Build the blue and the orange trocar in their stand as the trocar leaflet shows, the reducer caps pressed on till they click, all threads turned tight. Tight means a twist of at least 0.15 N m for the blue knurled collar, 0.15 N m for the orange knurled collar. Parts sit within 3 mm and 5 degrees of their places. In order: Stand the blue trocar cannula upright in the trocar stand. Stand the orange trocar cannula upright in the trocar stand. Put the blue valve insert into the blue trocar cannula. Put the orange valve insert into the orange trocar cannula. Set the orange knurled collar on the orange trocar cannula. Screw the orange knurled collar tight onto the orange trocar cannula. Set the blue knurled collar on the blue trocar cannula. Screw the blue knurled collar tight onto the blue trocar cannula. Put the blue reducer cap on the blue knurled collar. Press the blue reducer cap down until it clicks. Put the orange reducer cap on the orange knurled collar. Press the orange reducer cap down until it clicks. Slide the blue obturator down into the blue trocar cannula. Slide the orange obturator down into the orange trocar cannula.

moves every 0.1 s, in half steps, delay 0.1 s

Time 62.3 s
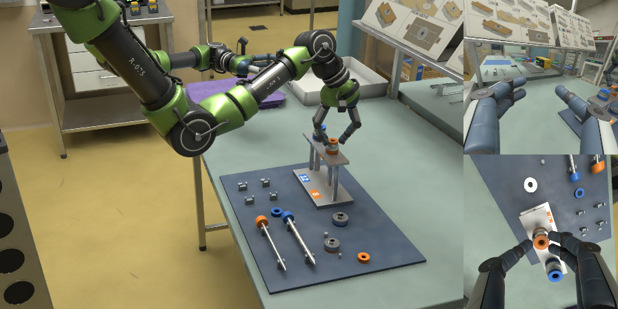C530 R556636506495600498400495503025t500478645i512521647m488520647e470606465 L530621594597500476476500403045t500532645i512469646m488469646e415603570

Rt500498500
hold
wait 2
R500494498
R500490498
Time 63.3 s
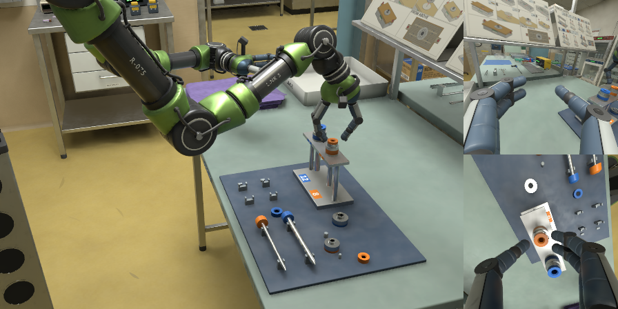C530 R556633506495600498400495503034t500474645i512525647m488525647e471606466 L530621594597500476476500403045t500532645i512469646m488469646e415603570

R491460445500514498500
R486486409500520498500
R480522377500526498500
R477548364501530496500
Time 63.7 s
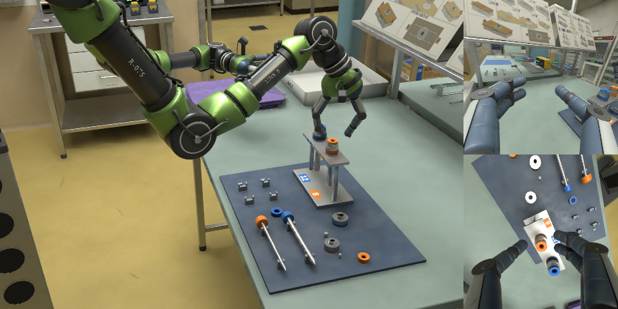C530 R555628496496600498401496512041t500470645i512528647m488529647e470607464 L530622594597500476476500403045t500532645i512469646m488469646e415603570

R476566362501530496500
R477580366499530496500
R479590373500530498500
R479600380499530496500
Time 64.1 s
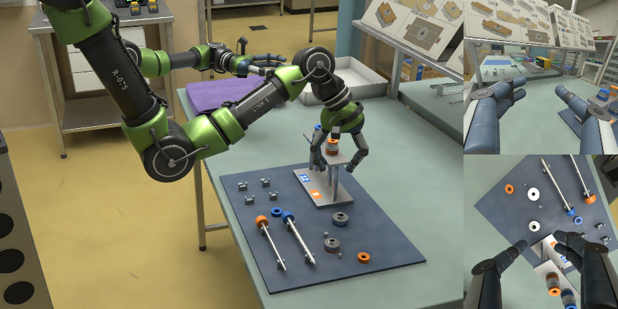C530 R551641471498600500405498531042t500470645i512529647m488529647e458614451 L530621593597500476476500403045t500532645i512469646m488469646e415603570

R482602400499528496500
R483600424499522496500
R491586453500516498500
R494568477
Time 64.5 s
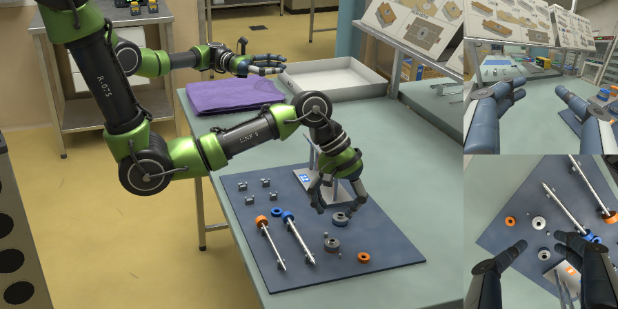C530 R549656457499600500410499543042t500470645i512529647m488529647e451616446 L530621594597500476476500403045t500532645i512469646m488469646e415602570

R498544492
R498522499
hold
hold
